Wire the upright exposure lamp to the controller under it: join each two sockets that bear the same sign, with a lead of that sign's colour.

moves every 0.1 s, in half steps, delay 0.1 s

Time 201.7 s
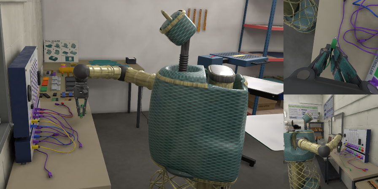C517 R419642625501599487400500495011e472611737

R445420516498566501500e496454497
R446434513498568501500e491470491
R445452511498568501500e491474491
R445470511498568501500e490476490
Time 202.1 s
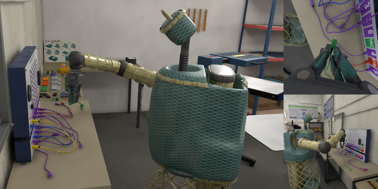C517 R407627628494599486410501544011e470603735

R446488509499568503500e490484490
R442498506497568504500e490486490
R441510504497566504500e485492485
R440524502499566503500e482498483
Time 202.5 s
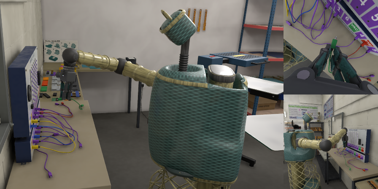C517 R394626630487599490442501582011e467600732

R441548500500560504500e477512478
R444572498500550504500e479530482
R452592496499528503500e484540486
R465602494501510502500
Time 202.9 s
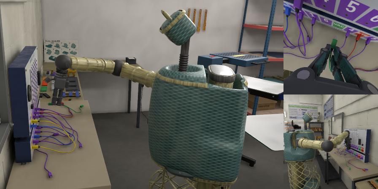C517 R383640630483598495474500597011e463605728

R473594492
R480576492
R488552495
R494532497
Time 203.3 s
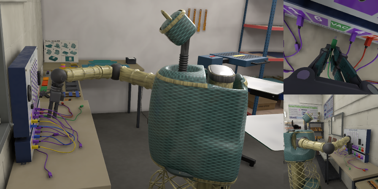C517 R378657628482598495475500597011e461610727

R496516497e499530498
R499506498
hold
hold
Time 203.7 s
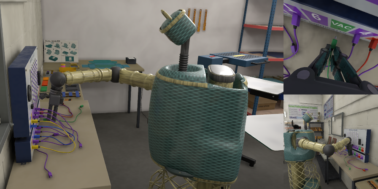C517 R377659628482598495475500597011e461614726

hold
R489500497
R479500495
R477500494500502500500
R481498494
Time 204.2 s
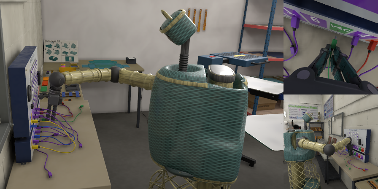C517 R374659628482598495475500597011e459613724

R486498494
R488500495
R489500497
R489498497
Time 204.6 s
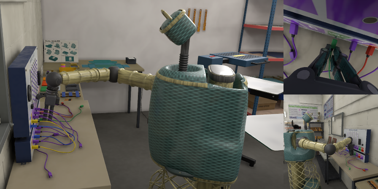C517 R371659627482598496476500597011e457613722

R489500497499500503500
R486500496e499510498
R486500494
R484500495499500503500
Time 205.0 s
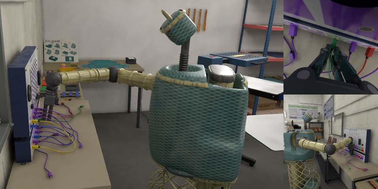C517 R370659627482598495475500597011e457613721

hold
R489502497
hold
hold
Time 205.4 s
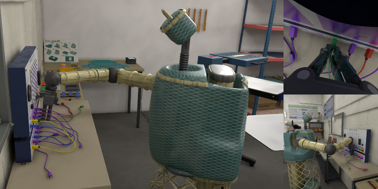C517 R370659627482598495475500597011e456613721

R496502497
R504502500
R506502499
R506500499
R504500500
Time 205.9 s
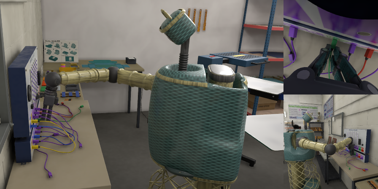C517 R370659627481598495475500597011e457613722

hold
R502498499
hold
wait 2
R503498501500500500512
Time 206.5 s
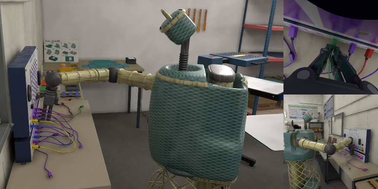C517 R370659627481598495475500597011e457613722

hold
hold
R501500497
hold
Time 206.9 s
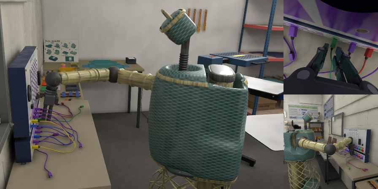C517 R370659627481598495475500597024e457613722

R499500498
hold
hold
hold
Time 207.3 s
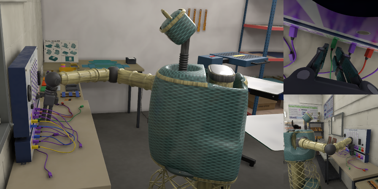C517 R370659627481598495475500597024e457613722

R507488501
R514472501
R521446505e507476512
R528424506e512470514
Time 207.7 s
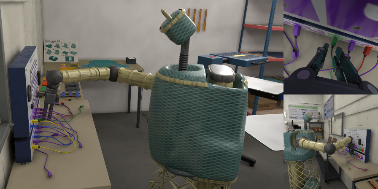C517 R372655627481598495475500597024e458611723

R536404504500498500500e510460510
R539394493500492500500e509454509
R543408461501478497500e491458487
R540428427501464497500e477462469
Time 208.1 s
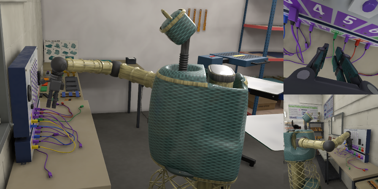C517 R381632625481598493468500595024e459601725

R538454401501452497500e464474453
R536474388503448496500e456486442
R533484383501446497500e451492433
R534496380501444497500e450498427
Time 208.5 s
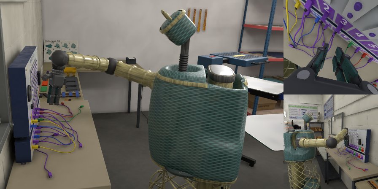C517 R388626602486598489436500577024e450597713

R532500381502446499500e450502423
R530500382502446499500e450500415
R529500380502446499500e453500412
R529500380502446499500e456504408
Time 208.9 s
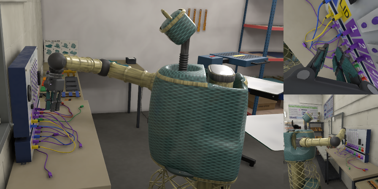C517 R394625580492599486413500549024e442597700

R529500380502448499500e458500400
R527500381502450499500e464500402
R528504383502450499500e467500395
R527510384500450500500e472502397
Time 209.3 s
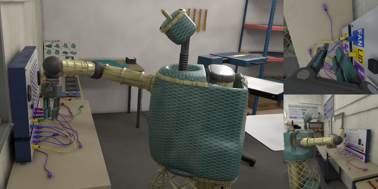C517 R401626551499599487400500508024e431597672

R526526387501452502500e476514395
R525542394501454502500e480522399
R523566406501460502500e486532414
R518584418501466502500e491540428
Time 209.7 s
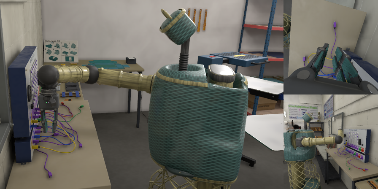C517 R406632531503599488403500477024e428599656

R514592429500470500500e494546438
R514592436500474500500e495548444
R511584449499480503500e499546455
R508570464499486503500e497538468
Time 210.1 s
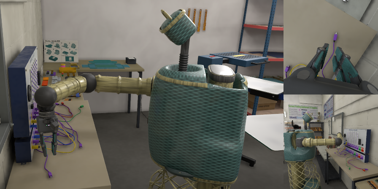C517 R409653514505599490411500455024e426610638

R502548483500492500500e500524484
R500530496e501518497
R500514500498500501500
R500508500
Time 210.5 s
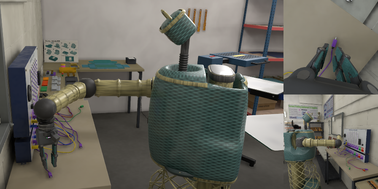C517 R410661512506599490412500452024e426614636

hold
hold
R501500502
hold
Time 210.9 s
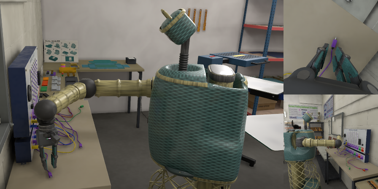C517 R410661512505599490412500452024e426614636

hold
hold
R497508499
R495516498500502500500
R496524497
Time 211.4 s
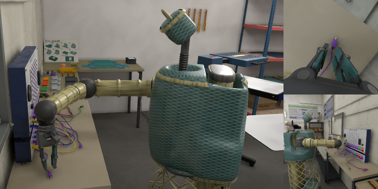C517 R409663512505599490412500452024e426615636

R499526498502502499500e502518499
R500520500
R499512498
R499506498
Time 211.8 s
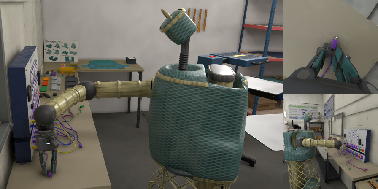C517 R409668512506599490412501453024e426618636

hold
hold
R500500500500500500476
hold
hold
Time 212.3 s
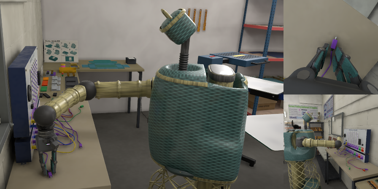C517 R409668512505599491412500453019e426617635

hold
hold
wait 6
R501500502
hold
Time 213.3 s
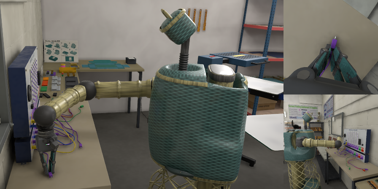C517 R409668512505599491412500453011e426617636

hold
hold
R502486499
R502470495498500501500e499486498
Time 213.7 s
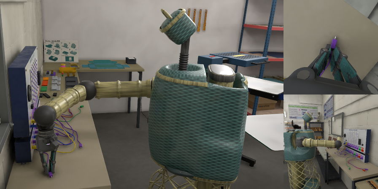C517 R409667512505599490412500453011e426617636

R508446477497500499500e500482482
R517430455496500497500e501476463
R529422426494500497500e503468442
R537418408491500496500e505466425
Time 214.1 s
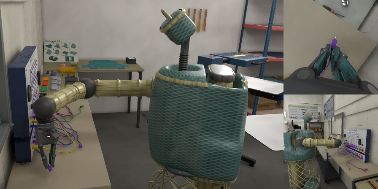C517 R412653503507599487412500453011e426612628

R541408410491504496500
R540394427491508496500e509450441
R537378451492514498500e509446457
R535372472497518499500e511432469
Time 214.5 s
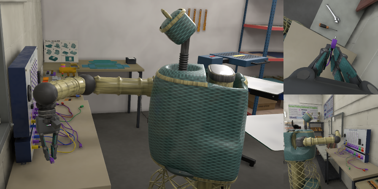C517 R420631487509598481409500459011e428601615

R533370485500520500500e513424482
R534364491500522500500e515422485
R536366504500530500500e515418499
R540372520499540498500e515416510
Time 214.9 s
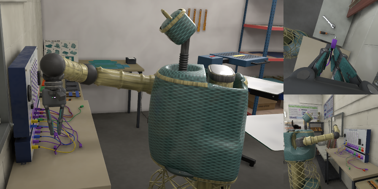C517 R427606485505598480404500472011e430588611

R542382541499552498500e513418534
R547394559500560500500e514420552
R547408570500566500500e515424558
R543420577501568497500e520420567
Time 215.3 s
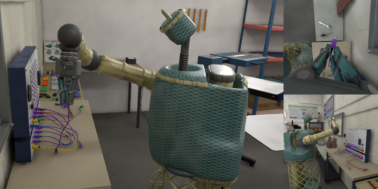C517 R438579496495598479402499518011e434566621

R531436583501568497500e533398584
R520450589502570499500
R509466597502570499500
R497482601501570497500e526454591
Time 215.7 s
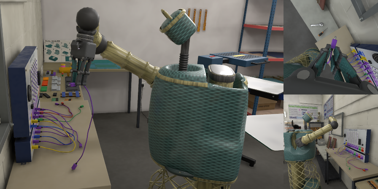C517 R443568515485598484424499565011e442547639

R486494610501570497500e523470594
R481500617502566499500e526476600
R478508625502556499500e546458616
R473516632502546499500
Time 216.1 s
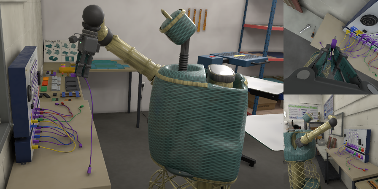C517 R439568539480598492462500592011e449539661

R469524634500528500500e538498627
R466532631500512500500e522534622
R462540629e520550618
R463542626502502499500e523554615
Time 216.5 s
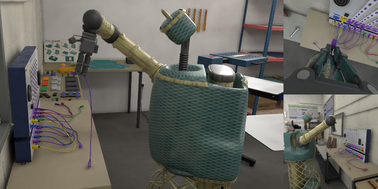C517 R432574568479598494475501597011e455544688

R463552622e526560609
R457562616e527564601
R455574608e526570592
R454580601e527570585
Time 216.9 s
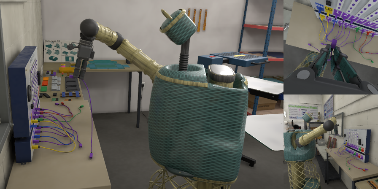C517 R424587593479598494475501597011e461558711

R454584597e530570577
R450586594e531570572
R440586587497500499500e528572562
R428586572495500498500e521568548
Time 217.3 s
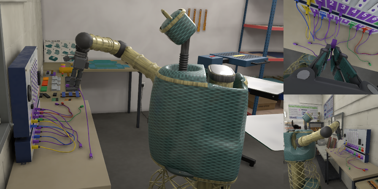C517 R414603611479598494475501597011e466569723

R409580542492500498500e498564522
R396578512487500498500e478562498
R403590493488500499500e470562486
R421606488491500500500e472562485
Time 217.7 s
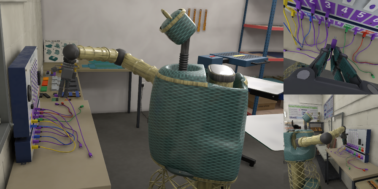C517 R392624618483597486475510596011e465587728

R443618487e476564488
R461622487496500502500e482562492
R476612488e487554493
R481590490e489542492
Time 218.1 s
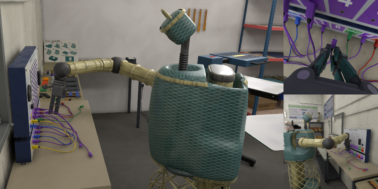C517 R383649617483597483475512596011e461600726

R488560490e492528493
R493536495e495518496
R496518497e495514496
R499508498e498506496
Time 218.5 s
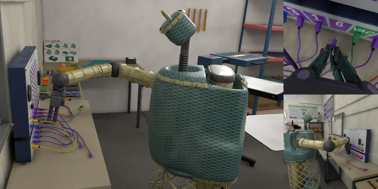C517 R381659616482597483475512596011e459605725

hold
hold
hold
hold
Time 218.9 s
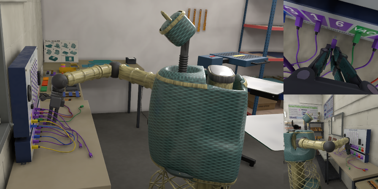C517 R381659616482597483475512596011e459605725

R500500500
hold
hold
hold
hold
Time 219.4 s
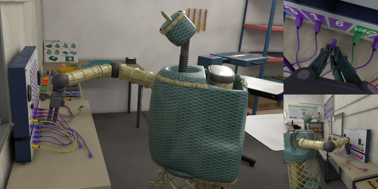C517 R381659616482597483475512596011e460605725

R488498495500502500500
R477498492500504500500
R475500491502504499500
R479500495
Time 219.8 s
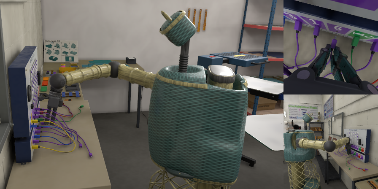C517 R377659614482597483477512596011e457604722

R485498497
R489498497
R488500495499500503500
R488500495
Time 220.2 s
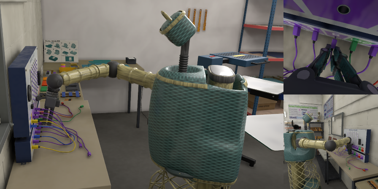C517 R375659614483597484477512597011e456604721

R486500496
R484500495
R484498495
R481500494498500505500
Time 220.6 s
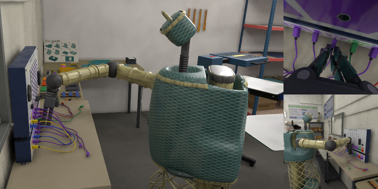C517 R374659614483597484477512597011e455604720

hold
hold
R496502500
R503502501
